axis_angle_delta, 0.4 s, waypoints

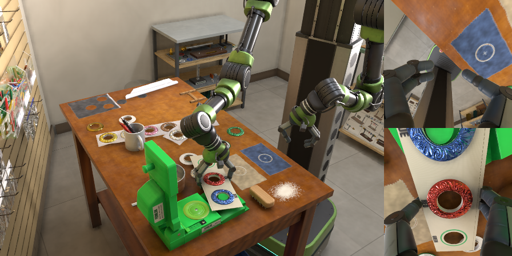R 628 1 19, 8 8 -99, 82 -58 2, 79, tips 0 -48 145, 12 48 146, -12 48 146. L 310 132 80, 0 0 -100, 41 -91 0, 47, tips 0 33 130, 12 -32 131, -12 -32 131. Base. Camera 1387 571 827, -63 -57 -53, -67 74 1

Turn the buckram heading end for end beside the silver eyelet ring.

right position: 0.1 0.0 0.8; rotation: 0.03 0.03 -1.00 0.1; gripper: 6.4; thumb: 0.0 3.0 -0.5; index: 0.0 -2.3 -0.1; middle: 0.0 -2.3 -0.1
left position: 0.0 0.0 0.0; gripper: 4.7; thumb: 0.0 -0.1 0.0; index: 0.0 0.1 0.0; middle: 0.0 0.0 0.0
base: 0.0 0.0 0.0
